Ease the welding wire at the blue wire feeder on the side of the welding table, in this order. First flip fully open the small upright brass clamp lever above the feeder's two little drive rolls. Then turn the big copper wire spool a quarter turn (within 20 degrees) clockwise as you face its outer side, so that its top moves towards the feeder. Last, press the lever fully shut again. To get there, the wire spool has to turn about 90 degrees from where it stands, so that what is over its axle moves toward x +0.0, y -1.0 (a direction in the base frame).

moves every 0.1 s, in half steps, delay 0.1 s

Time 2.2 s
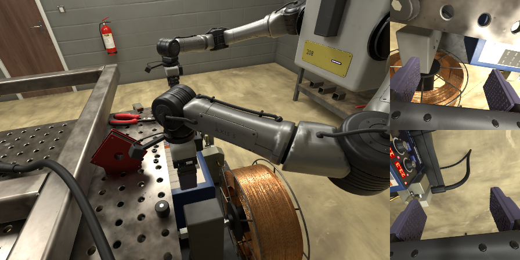C535 R470597475500600500478500598094e526559534 L488596343500600500478500598094e562556310

L482500494 B490501500
L483500493 B492500500
L488500497 B494499500
L492500502 B496500500
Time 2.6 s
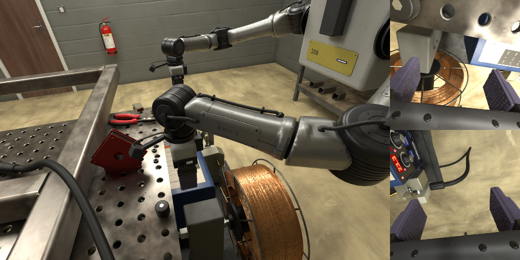C535 R475597476500600500478500598094e531559535 L488596343500600500478500598094e564556314

L494498499 B497501500
hold
hold
hold
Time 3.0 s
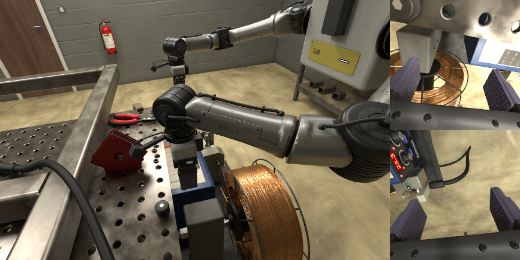C535 R476597476500600500478500598094e532559535 L488596342500600500478500598094e564555314

hold
hold
hold
hold
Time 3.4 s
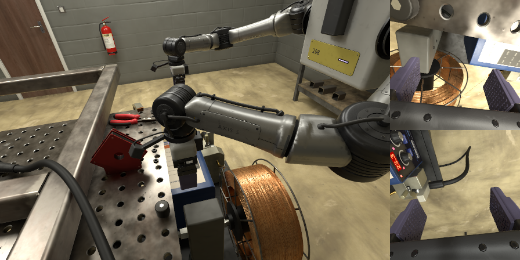C535 R476597476500600500478500598094e532559535 L488596343500600500478500598094e564555314

R511506481500500500460 L520486498
R524516459500500500460 L544472493
R538526436500500500460 L566462486
R544530426500500500460 L581460485
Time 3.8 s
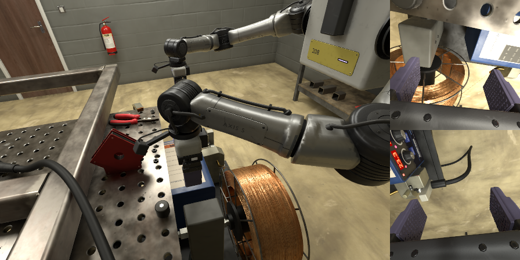C535 R478598472500600500478500598092e531560533 L492592342500600500478500598094e567555310

R546530423500500500460 L590464486
R545534424500500500460 L593470488
R544538426500500500465 L595476489500500500500
R543542428 L595484489e573488451
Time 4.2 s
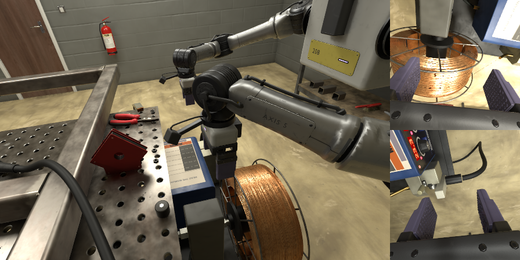C535 R489606453500600500478500598052e529568523 L513584339499600500478500598094e584553296

R542548429 L597492490501498503500
R540552433 L598498491501498503500
R537560441e500532456 L598506491501500505500
R531566451 L591514491500500507500
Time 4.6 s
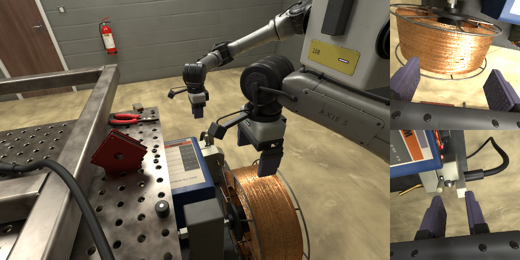C535 R497615440500600500478500598030e528574515 L532582337497600499477500597094e597552289

R519562467 L573520494501498505500
R509548485 L550520497500498504500
R502526497 L524512498
L507504500
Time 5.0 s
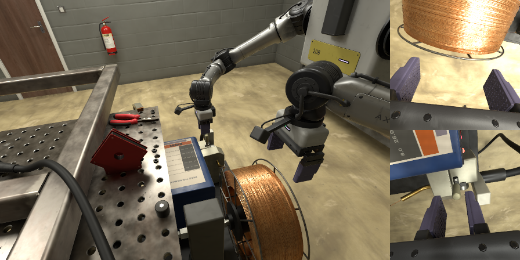C535 R502628432500600500478500598030e530580509 L548586335492600499477499597094e613550283

hold
hold
R499522502500500500494 L520516498501500505490
R498542503 L539536497501498510500
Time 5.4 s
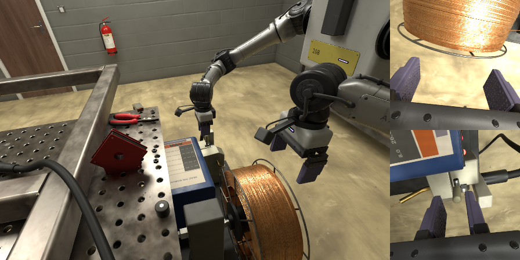C535 R501629432500600500478500598030e530581508 L549586335492600499477499597094e614550283

R502548501 L546564497499496513500
R502536501 L539582497499496518500
R497522501 L523592500499496525500
R497510501500500500483 L509592501499494530500
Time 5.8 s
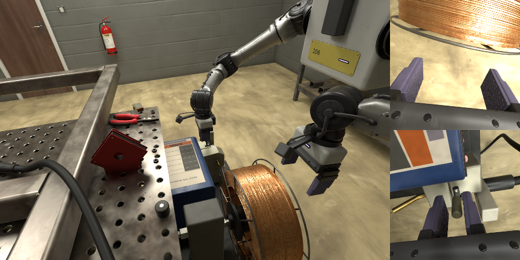C535 R501638432500600500478500598024e532584507 L558601334479598498474496597084e629551281

R500504500 L500580500499494532500
R500502500498500499500 L495564501500494535500
R501502503492500498500 L492550502499494537500
R500502504486500496500 L492540502497494536500
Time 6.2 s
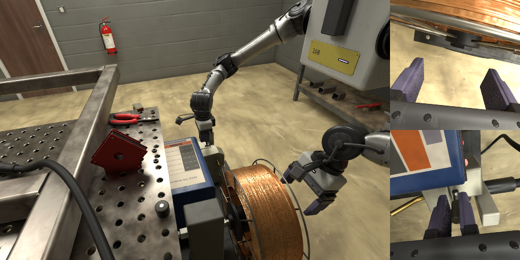C535 R501639432500600499478501598015e533585508 L557618335456590497472490595084e635555281

R499502506475500495500 L492532502497492536500
R498502511467500492500 L492526502499492537500
R498504511463500492500 L493520503499494537500e510520506
R498504511463500492500 L495516501497494536500
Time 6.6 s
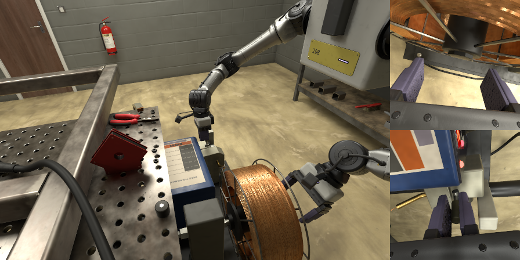C535 R501639434504598483478518596015e536586514 L556624335437577493470484594084e637559283

R498506511465500493500e525508540 L495514501497494536500
R498506511466502491500 L495512501497494536500
R498508511466502491500 L493510503497494536500
R499508509465500493500 L493508500497494536500
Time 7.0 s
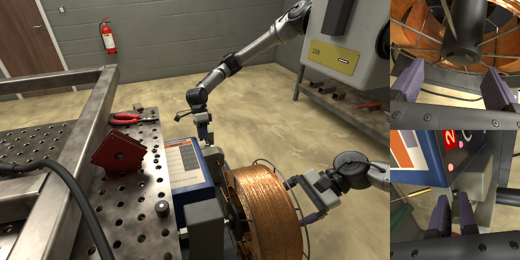C535 R500640436510589456480545587015e541589523 L555627336419557489471477593084e639565285

R499508509465500493500 L493506500499494537500
R498508508466502491500 L495506501498494538500
R498510508466502491500 L495506501497494536500
R499510506466502491500 L493504500498494534500
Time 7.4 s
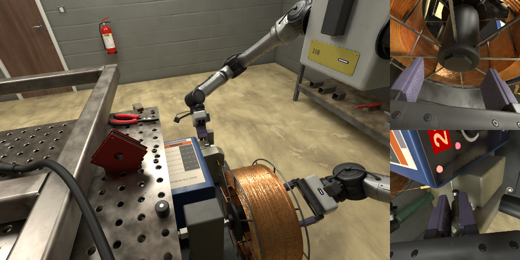C535 R500641438515573433484568571015e548593527 L553629336407533485474470592084e641574288

R499510506466502491500 L490502501498494531500e493536519
R499510506467500492500 L490502501498494527500
R500510504467500492500 L489500498498496522500
R500510504469502493500 L488502500500498516500
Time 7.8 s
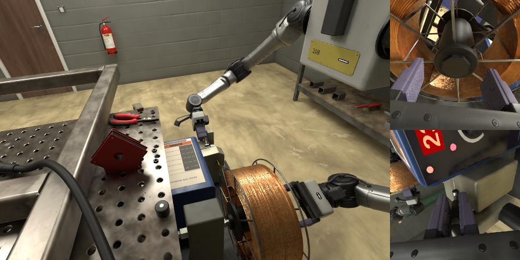C535 R499643440519551416489586550015e554599526 L551630336403510480478466591084e641582293

R501508503475502495500 L485500498500498512500
R499506502484500495500 L483500497499498509500
R500504500492500498500 L489500498
L496500500
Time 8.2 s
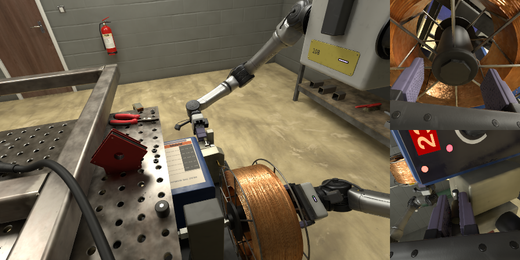C535 R499645440521533408492594533015e557604522 L548630336402500479480464591084e639586295

hold
hold
L492498498500500500496
L487496495500500500461
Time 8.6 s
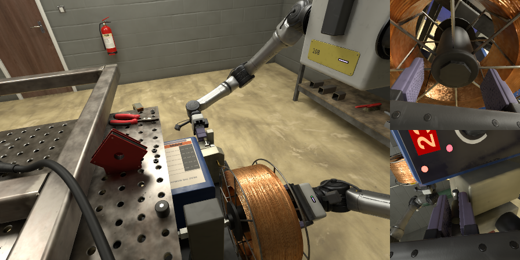C535 R499645440521533408492594533015e557604522 L547630336402500479480464591084e639586295

L490496497
hold
L500500500
hold
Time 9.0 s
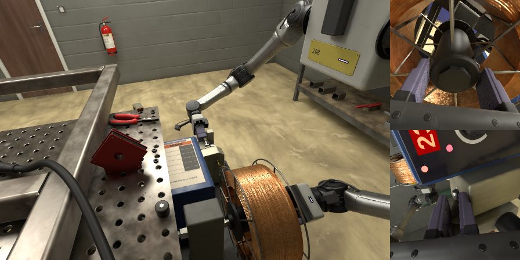C535 R499645440521533408492594533015e557604522 L546629335402500479480464591065e638586295

hold
L501502498498500499500
L501502498494500499500
L501502498488500497500
L501502498475500495500
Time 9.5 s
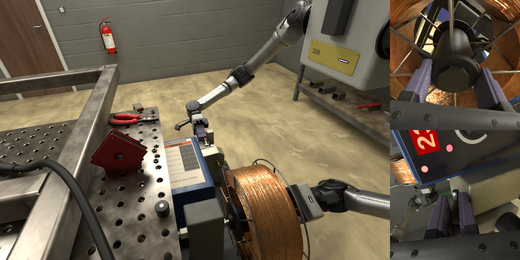C535 R499645440521533408492594533015e557604522 L546629336402500479480465591063e638586295

L501502498464500490500
L501502498453500489500
L501502498447500487500
L501502498441500486500e490494497
